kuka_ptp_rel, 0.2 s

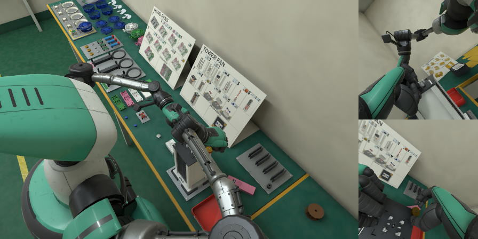R joints 134 43 -114 130 75 -76 96, 430 -91 250, -1 0 -100, 99 -14 -1, 29, tips 15 24 124, 24 68 126, 5 68 126, -10 40 58, -22 42 53. L joints 61 61 -65 121 146 -36 -77, 379 0 239, 1 -71 -70, 2 70 -71, 0, tips 21 -44 80, 17 -51 125, 6 -43 75, -10 -40 66, -22 -39 60. Torso joints 247. Base. Camera 117 -419 985, 31 53 -79, 83 -55 -4

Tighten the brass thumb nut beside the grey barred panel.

R: PTP_REL {A1 -0.72, A2 7.14, A3 -0.72, A4 -0.03, A5 1.51, A6 12.43, A7 -24.36}
R: GRIP(32.3)
R: SET_index({index_x -1.0, index_y -0.3, index_z 0.0})
R: SET_ring({ring_x -0.5, ring_y 0.3, ring_z 1.6})
R: SET_little({little_x 0.8, little_y -1.9, little_z 3.6})
L: PTP_REL {A1 -0.09, A2 -0.01, A3 0.07, A4 -0.15, A5 0.13, A6 -0.14, A7 -0.15}
